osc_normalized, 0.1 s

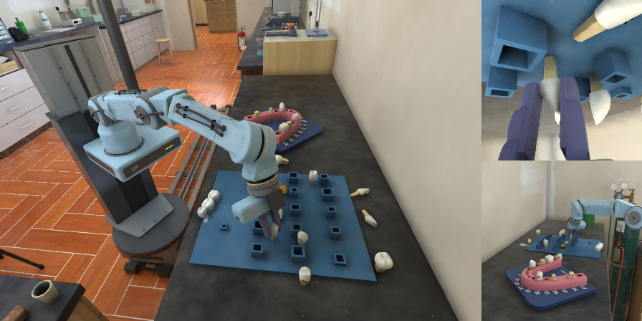R 855 -71 48, 40 -14 -91, 33 94 0, 17. Camera 1017 -368 491, -51 61 -61, 79 61 -6

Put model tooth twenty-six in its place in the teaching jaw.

[-0.005, 0.007, 0.033, -0.006, 0.008, 0.028, 0.99]
